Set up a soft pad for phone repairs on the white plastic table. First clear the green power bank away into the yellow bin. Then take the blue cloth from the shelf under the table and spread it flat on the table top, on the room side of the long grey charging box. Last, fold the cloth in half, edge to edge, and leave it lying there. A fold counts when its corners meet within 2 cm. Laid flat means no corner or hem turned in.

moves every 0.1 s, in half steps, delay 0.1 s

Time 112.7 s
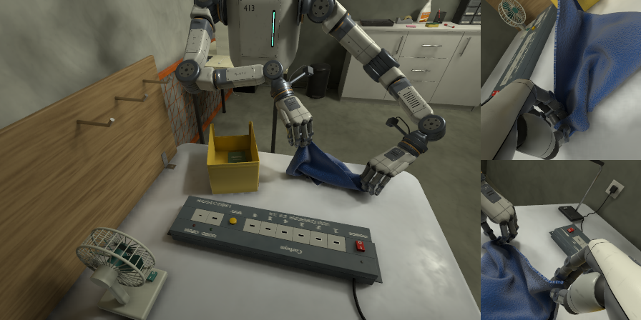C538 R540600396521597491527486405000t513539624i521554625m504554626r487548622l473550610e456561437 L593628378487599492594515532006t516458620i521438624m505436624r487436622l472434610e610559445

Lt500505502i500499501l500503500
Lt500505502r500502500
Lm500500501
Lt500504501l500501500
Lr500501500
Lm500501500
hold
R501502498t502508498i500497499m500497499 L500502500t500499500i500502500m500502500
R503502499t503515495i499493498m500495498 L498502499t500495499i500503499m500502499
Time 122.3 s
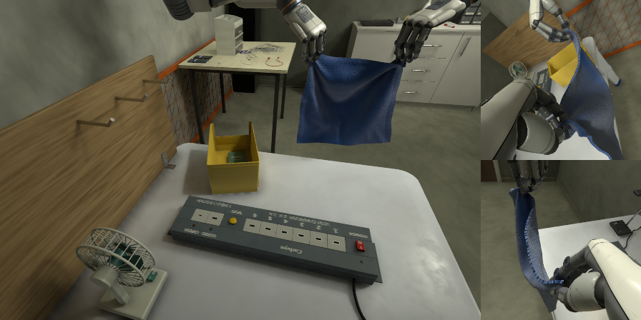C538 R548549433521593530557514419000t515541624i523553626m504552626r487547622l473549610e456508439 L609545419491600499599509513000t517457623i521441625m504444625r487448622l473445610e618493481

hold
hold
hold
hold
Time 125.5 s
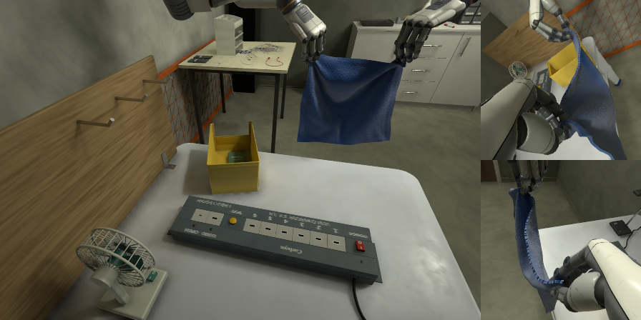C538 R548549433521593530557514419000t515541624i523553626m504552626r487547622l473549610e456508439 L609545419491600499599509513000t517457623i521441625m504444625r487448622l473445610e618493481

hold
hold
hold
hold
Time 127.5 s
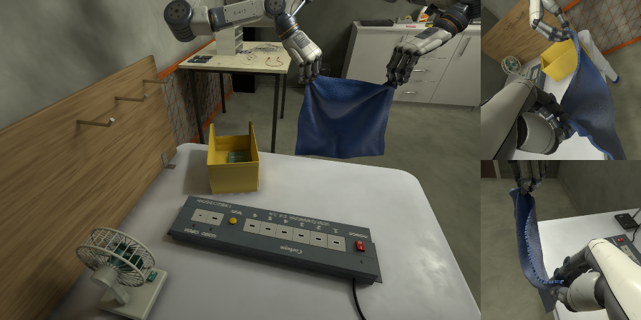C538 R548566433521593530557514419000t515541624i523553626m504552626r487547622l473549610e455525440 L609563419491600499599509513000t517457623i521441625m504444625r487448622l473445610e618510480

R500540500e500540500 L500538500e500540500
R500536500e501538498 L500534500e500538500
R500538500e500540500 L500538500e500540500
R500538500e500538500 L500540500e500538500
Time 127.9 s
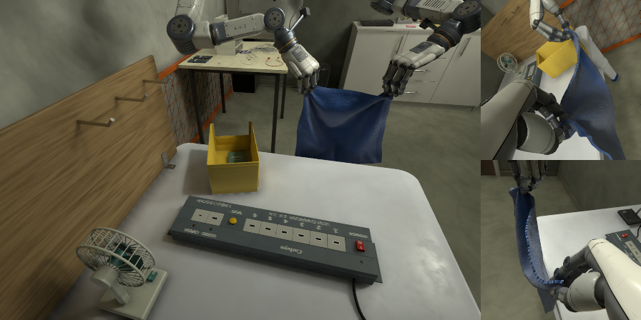C538 R548575433521593530557514419000t515541624i523553626m504552626r487547622l473549610e455533440 L609571419491600499599509513000t517457623i521441625m504444625r487448622l473445610e618518480

R500538500e500538500 L500538500e500538500
R500536500e501538498 L500536500e500538500
R500538500e501540498 L500538500e500540500
R500540500e500540500 L500540500e500540500
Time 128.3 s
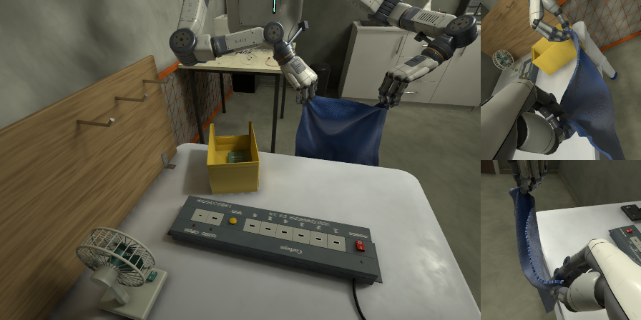C538 R548582433521593530557514419000t515541624i523553626m504552626r487547622l473549610e455540440 L609579419491600499599509513000t517457623i521441625m504444625r487448622l473445610e618525480

R500542500e500540500 L500540500e500540500
R500540500e500540500 L500540500e500540500
R500536500e500538500 L500538500e500538500
R500538500e500538500 L500538500e500538500
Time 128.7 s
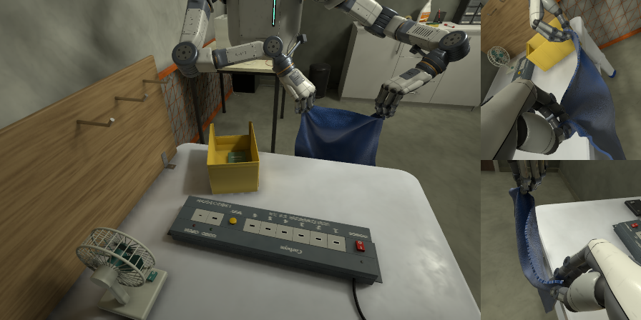C538 R548592433521593530557514419000t515541624i523553626m504552626r487547622l473549610e455551440 L609588419491600499599509513000t517457623i521441625m504444625r487448622l473445610e618536480

R500538500e500538500 L500538500e500538500
R500536500e501538498 L500536500e500538500
R500536500e501540498 L500538500e500540500
R500532500e500538496 L500532500e502538501
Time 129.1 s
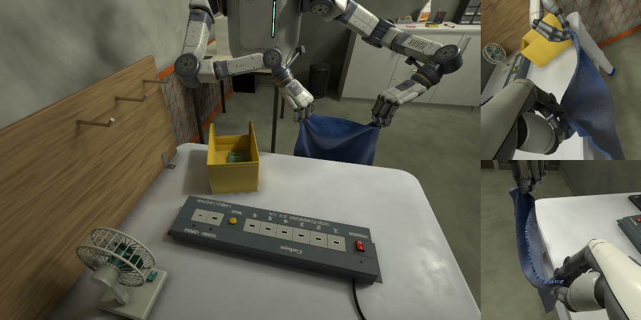C538 R548600433521593530557514419000t515541624i523553626m504552626r487547622l473549610e455559440 L609597419491600499599509513000t517457623i521441625m504444625r487448622l473445610e618544480

R500526500e500532496 L500524500e502532501
R500514500e501518498 L500512500e500518500
hold
hold
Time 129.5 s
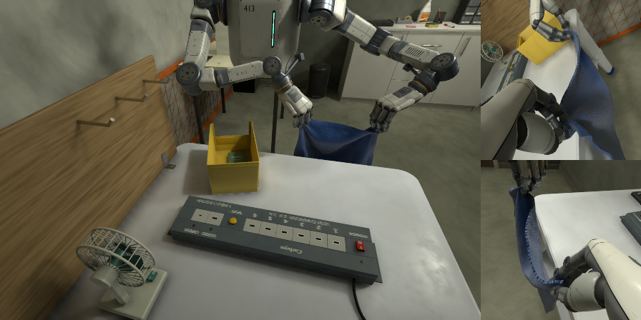C538 R548603433521593530557514419000t515541624i523553626m504552626r487547622l473549610e456563439 L609600419491600499599509513000t517457623i521441625m504444625r487448622l473445610e618548480

hold
L500502500
hold
hold
R489510468492510503500 L488512467494496499500
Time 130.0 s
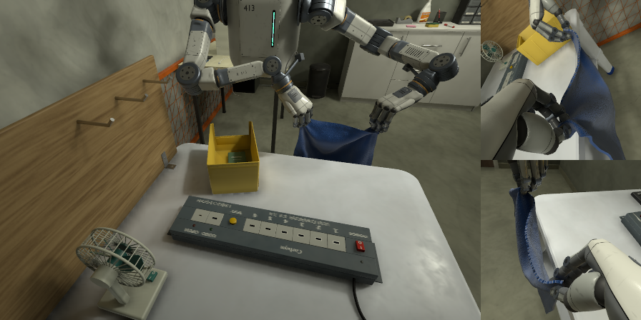C538 R548604433521593530557514419000t515541624i523553626m504552626r487547622l473549610e456563439 L609600419491600499599509513000t517457623i521441625m504444625r487448622l473445610e618548481

R478520437483520507500 L475522434486492497500
R474524424480524508500 L471526420483492498500
R474524427482524509500e496500500 L472526423483492498500
R474524427482524509500e498498499 L474526424481490497500
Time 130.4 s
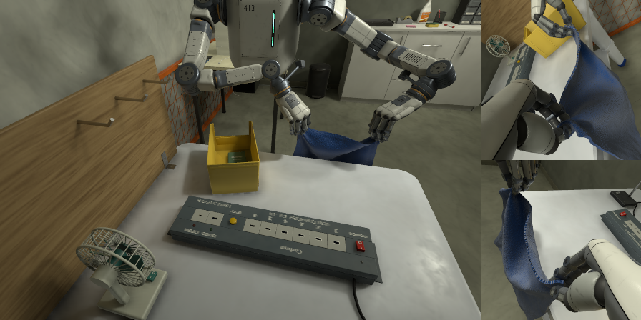C538 R543608420520597516545506411000t515542624i523553626m504552626r487547622l473549610e454564440 L604605406492599489598510517000t517457623i521441625m504444625r487448622l473445610e617553473

R474526424480524508500e502502501 L470526422481490497500
R474526424480524508500e506504501 L470528422481490497500
R474526427480524508500e511506501 L470528422482490500500
R476524427480524508500e517506502 L472526423482490500500
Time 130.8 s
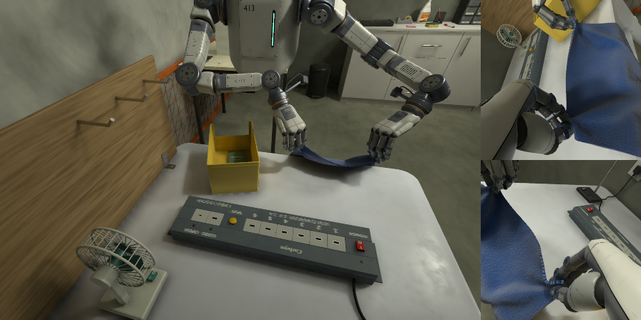C538 R538613405515599501530497405000t514542624i523553626m504552626r487547622l473549610e455564440 L598610390495597478597510522000t516457623i521441625m504444625r487448622l473445610e615556467

R476524427480524508500e521506502 L473526421480490499500
R476522427483522507500e523504498 L473524426481492497500
R481520432487518507500e525502495 L474522431484492496500
R482518437489514508500e526498493 L477520435487492495500
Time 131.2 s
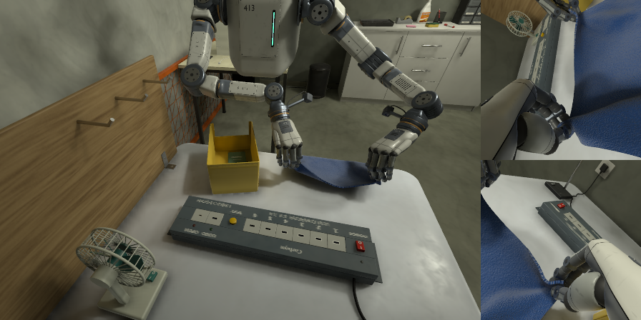C538 R532617389508599485514484402000t514542624i523553626m504553626r487547622l473549610e459565440 L593615373498594465596512527000t516457623i521441625m504444625r487448622l473445610e611562458

R482516442492512507500e524494492 L478518437488494496500
R482516442492512507500e527492491 L480516438488496496500
R484516443492510507500 L481516441488496496500
R486516444492510507500 L479516440487494495500
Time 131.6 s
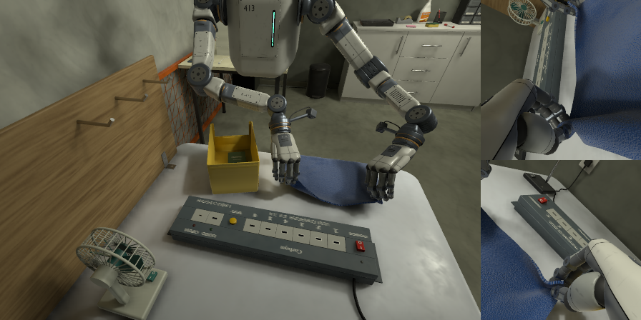C538 R527621373500597478505478403000t514542624i523553626m504553626r487547622l473549610e467563437 L587619357503590456594512530000t516457623i521441625m504444625r487448622l473445610e603567446

R486514448495510506500 L481514445488494496500
R491510469496506504500 L488508467
hold
R500500500 L500500500498500499500
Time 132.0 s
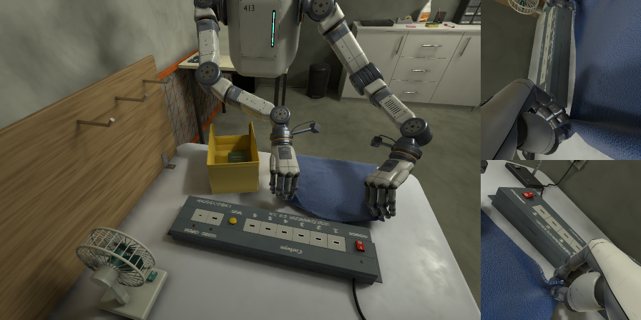C538 R524624364495596474501474403000t514542624i523553626m504553626r487547622l473549610e472562437 L584622348506587451594512533000t516457623i521441625m504444625r487448622l473445610e598568440

hold
hold
hold
hold
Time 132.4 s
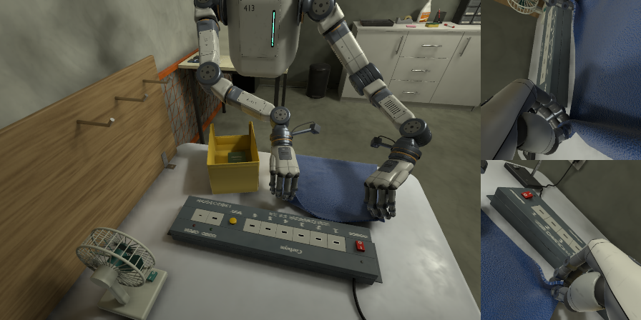C538 R524624364495596474501474404000t514542624i523553626m504553626r487547622l473549610e472563437 L584622348506587450594512532000t516457623i521441625m504444625r487448622l473445610e598568440

hold
hold
hold
hold
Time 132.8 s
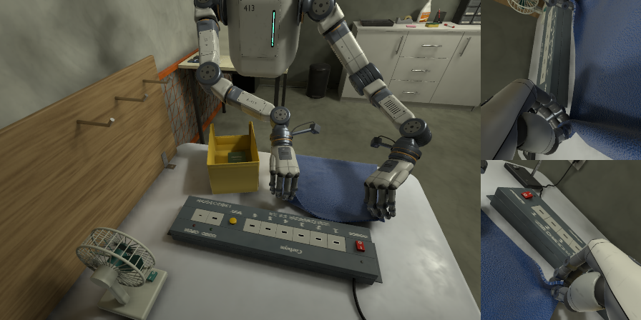C538 R524624364495596474501474404000t514542624i523553626m504553626r487547622l473549610e472563437 L584622348506587450594512532000t516457623i521441625m504444625r487448622l473445610e598568441

hold
hold
hold
hold
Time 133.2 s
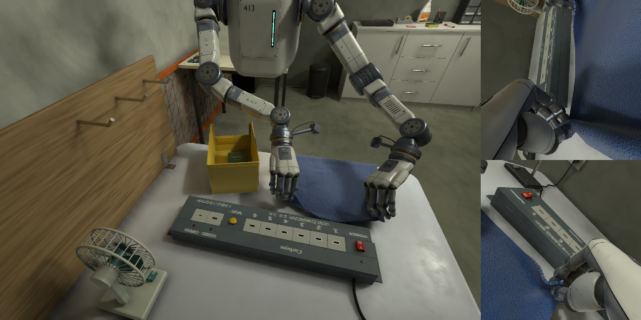C538 R524624364495596474501474404000t514542624i523553626m504553626r487547622l473549610e472563437 L584622348506587450594512532000t516457623i521441625m504444625r487448622l473445610e598568441

hold
R499506493498502499500 L499504488498500499500
R496512485496502498500 L497510476
R495514479496500498500 L495512470496498498500
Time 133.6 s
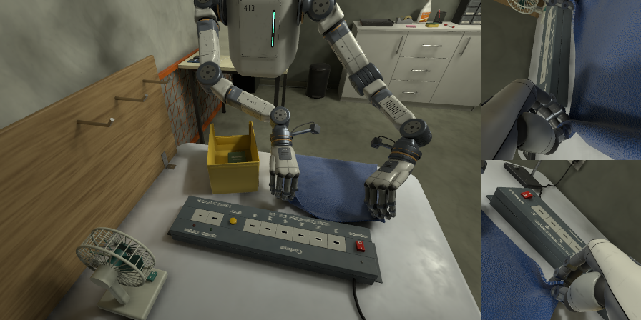C538 R524624363495596473500473404000t514542624i523553626m504553626r487547622l473549610e473563437 L584622346506586450594512532000t516457623i521441625m504444625r487448622l473445610e597568438

R494516477496500498500 L495512470
R497514480496500498500 L497512471496500498500
R497512483496500498500 L497512474496500498500
R496508489 L496508485
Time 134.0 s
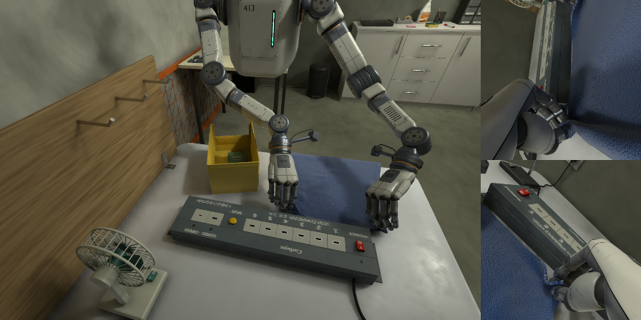C538 R523627359496596471500471404000t514542624i523553626m504553626r487547622l473549610e476562437 L583625340507585448594512533000t516457623i521441625m504444625r487448622l473445610e593568433

R497504496498500499500 L498502495
R498500499
R500500500
hold
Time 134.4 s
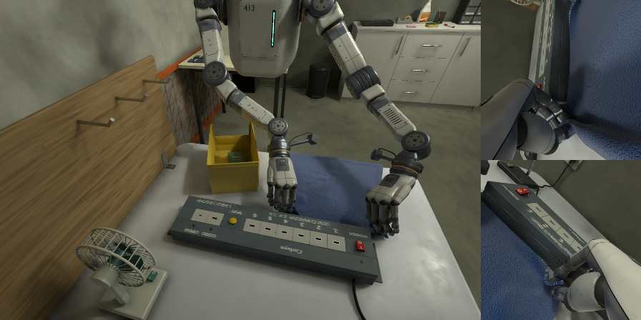C538 R523628358497595469500469405000t514542624i523553626m504553626r487547622l473549610e477563437 L583626338508585447594511533000t516457623i521441625m504444625r487448622l473445610e591567430

Rt503520492
Rt502514495i498493497m500496498r500502500l499503500 L503500499t500491497i500509498m501503499r500499500l500499500
R499498502499500502500t501503498i498499498m500501498r500507500l500505500 L504500500499500502500t499503500i500503499m501498500r500494500l500495500
R499496502t501491500i499507500m500508499r500510500l500510500 Lt499510502i500498500m500495501r500492500l500495499
Rt501493500i499504500m501505499 L502500501t499512501i500496499m500494500r500491500l500492500
R500498500t502486501i499510500m501510500r500510500l500508500 Lt499513501i500493500m500494500r500492500l500493500
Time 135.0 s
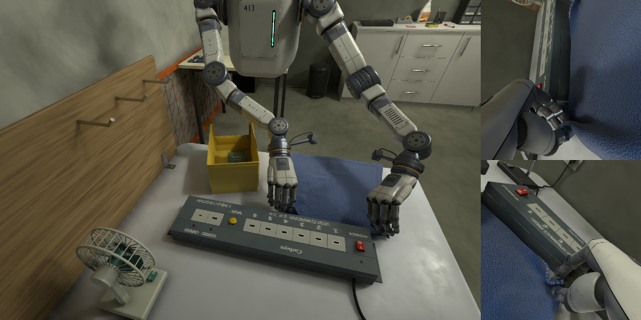C538 R523628358496595469500469405004t514538624i521557625m504557625r487555622l473556609e477563437 L584625338507585447594512533008t515463624i521441625m504440625r487441621l473441609e591567430

R499498502t500493500i500506500m500506500r500508500l500508500 L502500501t500507500i500495500m500496500l500493500
R499498502t500492500i500508500m500507500r500509500l501507500 Lt500505500i500495500m500495500r500495500l500493500
R499498502m500504500r500507500l500508500 L502498501t500504500i500495500m500494500r500494500l499493500
Rt500494500i500505500m500506500r500507500l500508500 Lt500504500i500495500l499494500
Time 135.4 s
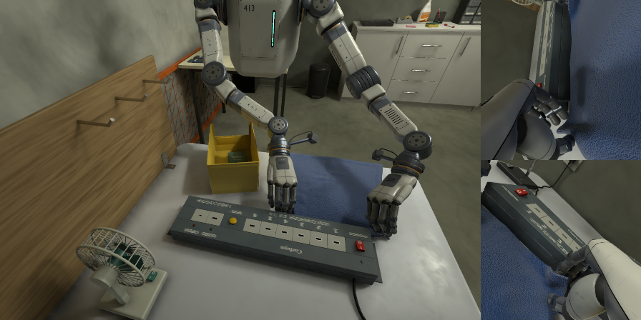C538 R523627358496595469500469405021t515529624i521565625m504565625r487564622l473565610e476563437 L584626338507585447594512533023t515472624i521435625m504435625r487435621l473433609e591567430

R502498501t500495500i500504500m500505500r500505500l499507500 L502500501t500505500i500495500m500495500r500495500l500495500
R501498503t500494500i500505500m500505500r500505500l500506500 L502500501t500505500i500496500m500496500r500496500l500496500
R501496503i500504500 Ll500497500
R497498501 L502498501r500498500
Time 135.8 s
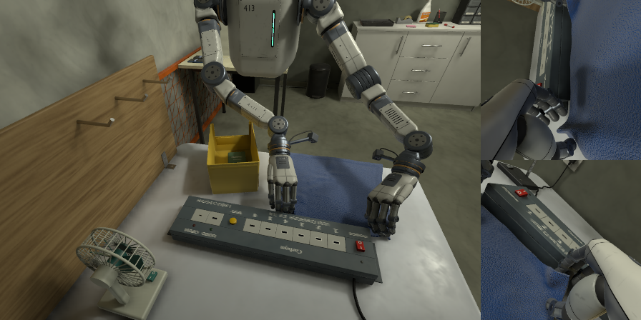C538 R523627359496595469500469405034t515523624i521571625m504571625r487572622l473574610e476563437 L584625338507585447594512533035t515478624i521428625m504428625r487428621l473426609e592567431

R498494499t500498500i500502500m500502500r500502500l500502500 L504494502t500502500i500498500m500498500r500498500l500498500
R496472500 L504472502
R494446499t500498500i500502500m500502500r500502500l500502500e466484483 L504448502t500502500i500498500m500498500r500498500l500498500
R492434498e463478481 L504436502
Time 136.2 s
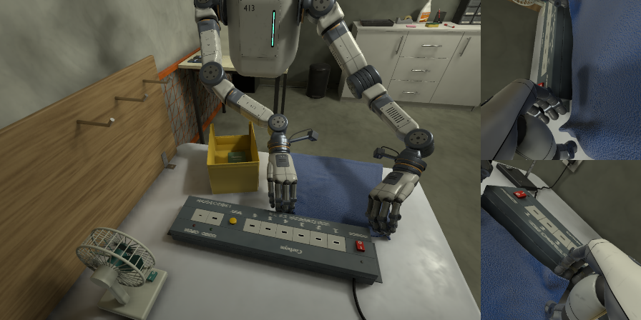C538 R522623359496595469500469405040t515519624i521574625m504574625r487575622l473577610e471561435 L585621339507584447594512533040t515481624i521426625m504426625r487425622l472423609e595567433

R494438499500500500500e470480485 L504440502
R496464498e484488492 L502464501
R498488499
L500500500
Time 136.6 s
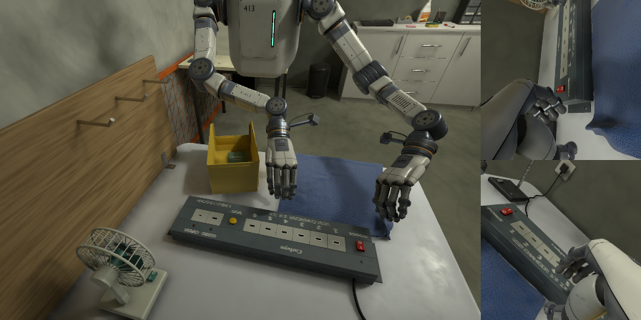C538 R521612358496595469500469405042t515518624i521575625m504575625r487576622l473578610e467559433 L585611339507585447594512533042t514481624i521425625m504425625r487424622l472422609e599565435

hold
L500500500502498501500
L499508493504488509500
L497514483509478518500
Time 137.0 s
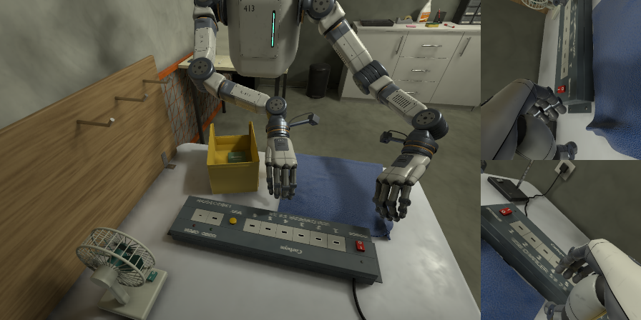C538 R521612358496595469500469405042t515518624i521575625m504575625r487576622l473578610e467558433 L585612339507586449592514536042t514481624i521425625m504425625r487424622l472422609e598565434

L497518479511472523500
L497518479509470522500
L498518481509470522500
L498518481510472521500
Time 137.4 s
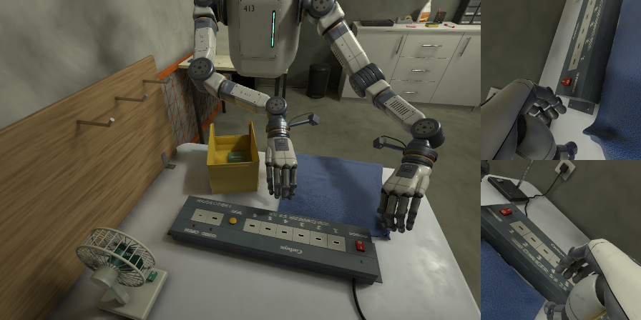C538 R521612358496595469500469405042t515518624i521575625m504575625r487576622l473578610e467559433 L585615335503590456581524554042t514481624i521425625m504425625r487424622l472422609e595566431

L498516481510472521500
L496518482510472521500
L496522485509478518500
L495526488505486512500
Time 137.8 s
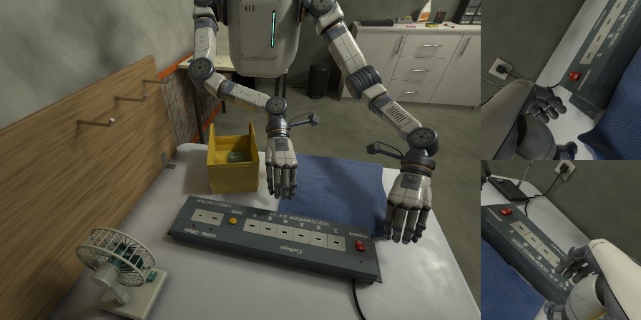C538 R521612358496595469500469405042t515518624i521575625m504575625r487576622l473578610e467559433 L584620331496593463562531572042t514481624i521425625m504425625r487424622l472422609e589566427

L492530494502492505500
L491532500
L496520500
hold
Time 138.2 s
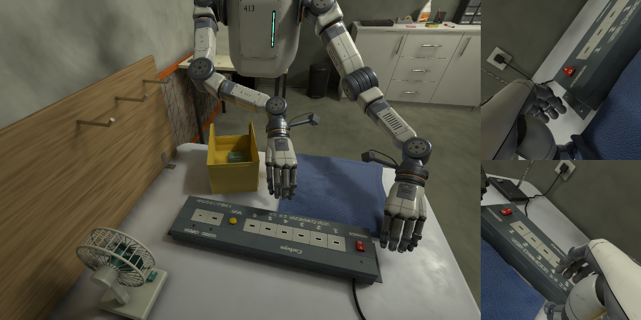C538 R521612358496595469500469405042t515518624i521575625m504575625r487576622l473578610e467559433 L582626330495593464558532575042t514481624i521425625m504425625r487424622l472422609e586566424

hold
Lt501501500
hold
L499504502t501501501
hold
L500504500t502501501
L503506499
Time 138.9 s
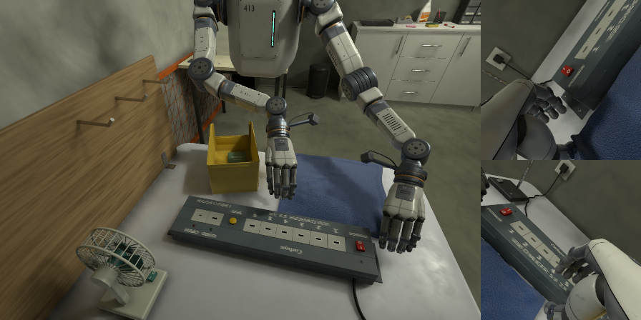C538 R521612358496595469500469405042t515518624i521575625m504575625r487576622l473578610e467559433 L582626330495593464559532575041t514481625i521425625m504425625r487424622l472422609e586566424

L511506496t502502500
L521506493
L528506489
L521504493t499505500
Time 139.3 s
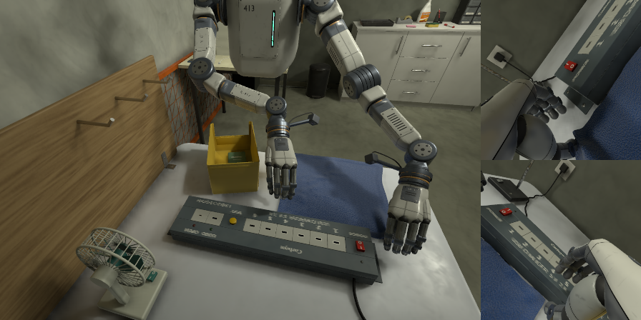C538 R521612358496595469500469405042t515518624i521575625m504575625r487576622l473578610e467559433 L586626328495593464558532575039t517478624i521425625m504425625r487424622l472422609e585560417

hold
Lt499506501
Lt499506501
Lt499506501
R501500503 L504506502e498486490
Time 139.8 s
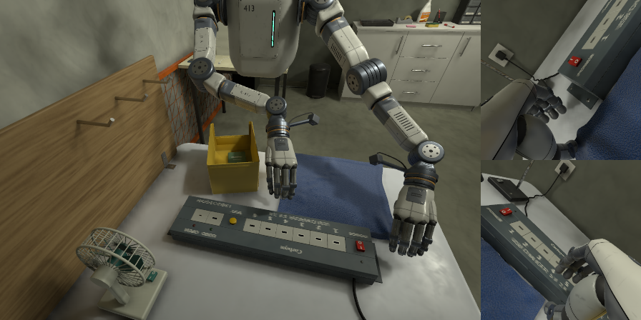C538 R521612358496595469500469405042t515518624i521575625m504575625r487576622l473578610e467559433 L587626328495593464558532575041t516480624i521425625m504425625r487424622l472422609e585557415

R508504515504500497500 L507506499500496500500t499506500e501500503
R512508529507500495500 L507506499500490500500e503528524
R513508536510502494500 L506506501499490497500e503536533
R514508539512502495500 L506506501499490497500t499506501
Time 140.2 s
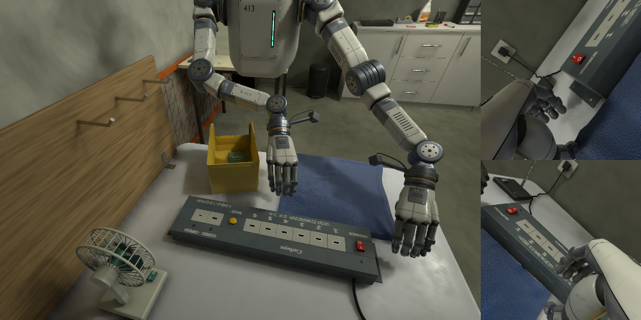C538 R523613363499596472499472404042t515518624i521575625m504575625r487576622l473578610e466560434 L588626327497593464555532577042t515481624i521425625m504425625r487424622l472422609e585559416

R514510539513500493500 L507506499498488499500
R513508536510500494500 L507502499498488499500
R515510537512500495500 L508478506
R517510538512500495500 L507454513500498500500
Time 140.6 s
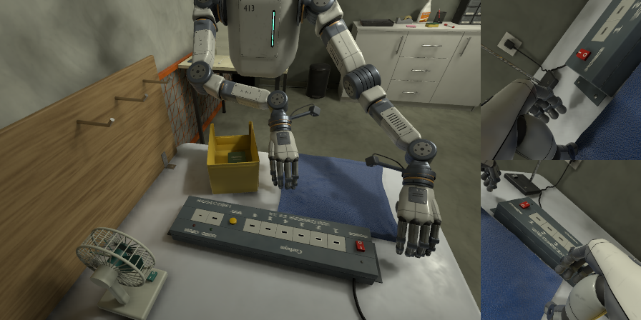C538 R526615372503598480497480402042t515518624i521575625m504575625r487576622l473578610e465562436 L590625327501593463550532581044t515484625i521425625m504425625r487424622l472422609e586563421

R514508539510502494500 L506450532504496504500t500499500
R512508538511502492500 L506464555513492509500t501496499
R512512533513500493500e497506505 L506482572519488512500
R511518530512500495500e500504504 L509494583522486514500
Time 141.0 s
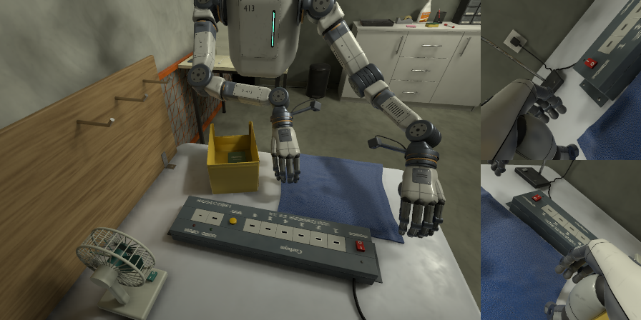C538 R530617380508599488495489401042t515518624i521575625m504575625r487576622l473578610e465565438 L591616336499595469545528585044t515484624i521425625m504425625r487424622l472422609e595567434

R508520524506500496500 L511502589524484514500t500499500
R505520516 L510504590526484515500
R504518509 L509504588525484517500
R504520506 L511506584523484516500
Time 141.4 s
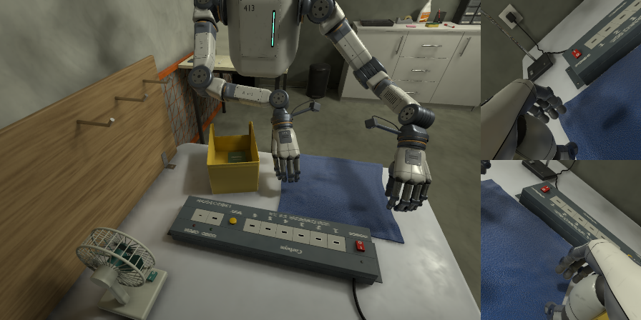C538 R532622385510599492495493400042t515518624i521575625m504575625r487576622l473578610e465566440 L593617359490599488531515594042t515482624i521425625m504425625r487424622l472422609e606566453

R502522505 L510518570519488512500
R502522505 L509530549512494506500
R502520505 L505540530
R501520503 L504542518
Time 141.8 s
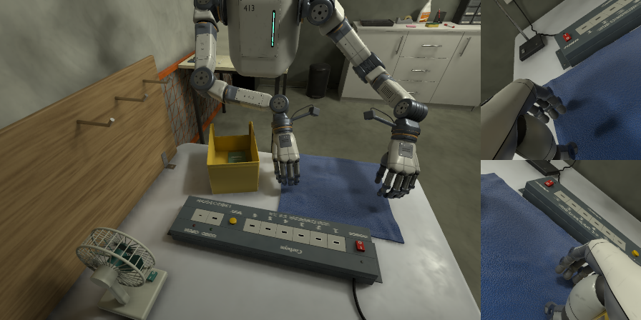C538 R532626386510599492495493400042t515518624i521575625m504575625r487576622l473578610e466568441 L595622370485599496524507597042t515482624i521425625m504425625r487424622l472422609e608565460

R502512501 L502528510
R502504501 L501510503
hold
hold
R498502499
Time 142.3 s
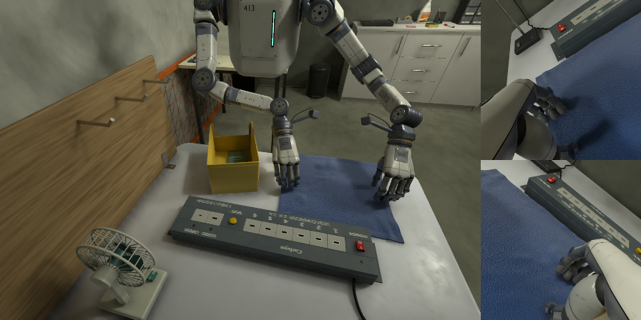C538 R532628387510599492495492400042t515518624i521575625m504575625r487576622l473578610e467569442 L595626372485599497525507597042t515482624i521425625m504425625r487424622l472422609e606567461

R498508499 L499508497
R500510500 L498514495
R502506501 L497516496
R502504501 L498514499
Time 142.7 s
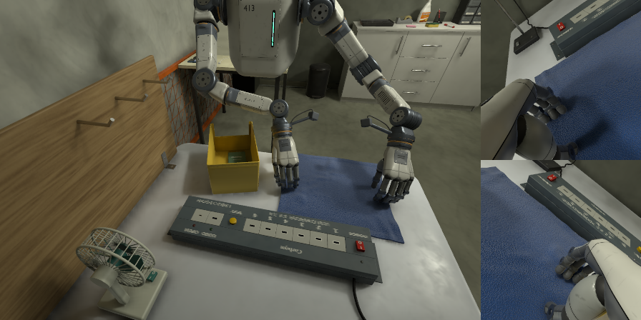C538 R532630387510599492495492400042t515518624i521575625m504575625r487576622l473578610e467569443 L595628371485599496524507597043t515483624i521425625m504425625r487424622l472422609e606567461

R500504500
R500504500 L500512504502500501500t500498500
Lt500496500i500501500m500501500r500506500l500506500
Rt501499501 Lt500492500i500503500m500502500
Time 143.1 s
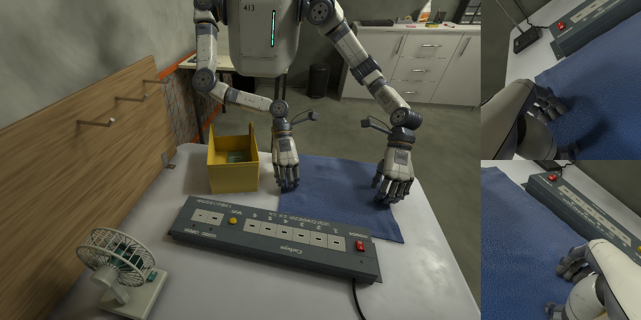C538 R532630387510599492495492400042t515519624i521575625m504575625r487576622l473578610e467569443 L595628371485599497524506597043t515483624i521425625m504425625r487425622l472423609e606567460

L499510502t500491499i500504499
Lt500493500i500503500m500502500r500502500l500502500
Rt501501500i500499500m500499500r500498500l500501500 Lt500497500m500502500r500502500l500502500
Rt500505500i500495500m500495500r500495500l500497500 Lt500492499i500504500m500504499r500503500l500503500
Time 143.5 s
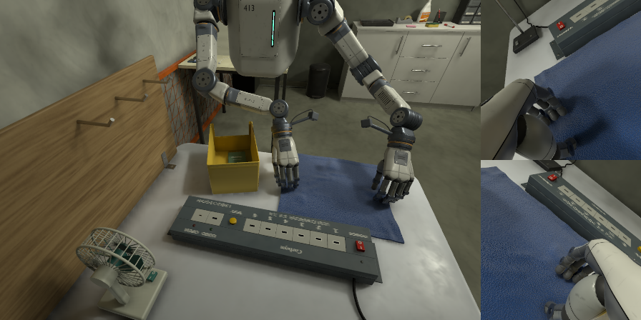C538 R532630387510599492495493400041t515519625i521575625m504575625r487576622l473578610e467569443 L595628371485599497524506597034t516476624i521429625m504427625r487430622l472428609e606568460

R501506498r500495500 Lt501483496i500509498m500507499r500503500l500503500
Rt500505500i500495500m500495500r500495500 L499510502t501480495i500511498m500507499r500503500l500503500
R498504499500502500500t500505500i500495500m500495500r500495500l500497500 Lt501484495i500510498m500507499r500503500l500503500
Ri500495500m500495500r500495500l500497500 Li500507499m500506499r500504500l500504500
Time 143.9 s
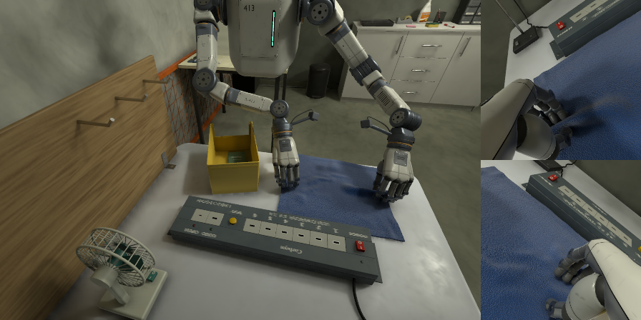C538 R532630387510599492495493400030t515524625i521569625m504569625r487569622l473574610e468569443 L595628371485599496524507597006t517458620i521439623m504435624r487434621l472432609e605568460

R498506499t500505500i500495500m500495500r500494500l500497500 L500508504t500494498i500506499m500505499r500505500l500505500
Rt500505500i500495500m500495500r500494500l500496500 L500510504i499506499m500504500
Rt500505500i500495500m500495500r500494500l500496500 Lt500493498i499507498m500504500r500503500l500504500
Rt500505500i500495500m500495500r500494500l500495500 L500510504t500492498m500504500r500503500
